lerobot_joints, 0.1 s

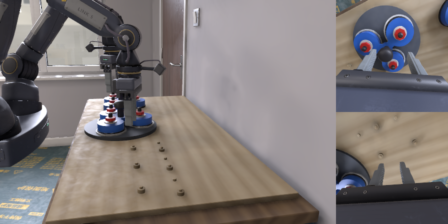R joints -18 31 -35 91 -3 59 6, 488 -300 126, 0 0 -100, -28 -96 0, 35. L joints -21 39 20 87 -30 71 -154, 446 -15 167, 0 0 -100, 45 90 0, 70. Torso joints 518. Base. Camera 448 -1061 358, 18 95 -27, 98 -19 0
{"right_j1.pos": -18.4, "right_j2.pos": 30.5, "right_j3.pos": -34.9, "right_j4.pos": 90.8, "right_j5.pos": -3.1, "right_j6.pos": 59.0, "right_j7.pos": 5.7, "right_grip.pos": 32, "left_j1.pos": -20.8, "left_j2.pos": 39.4, "left_j3.pos": 20.3, "left_j4.pos": 87.0, "left_j5.pos": -30.1, "left_j6.pos": 71.3, "left_j7.pos": -154.5, "left_grip.pos": 64, "t1.pos": 518.0, "forward.pos": 0.0, "left.pos": 0.0, "turn_left.pos": 0.0}

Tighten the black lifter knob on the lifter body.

{"right_j1.pos": -18.4, "right_j2.pos": 30.5, "right_j3.pos": -34.9, "right_j4.pos": 90.8, "right_j5.pos": -3.1, "right_j6.pos": 59.0, "right_j7.pos": 5.7, "right_grip.pos": 32, "left_j1.pos": -20.1, "left_j2.pos": 34.9, "left_j3.pos": 18.9, "left_j4.pos": 92.0, "left_j5.pos": -28.5, "left_j6.pos": 70.0, "left_j7.pos": -147.4, "left_grip.pos": 64, "t1.pos": 518.0, "forward.pos": 0.0, "left.pos": 0.0, "turn_left.pos": 0.0}
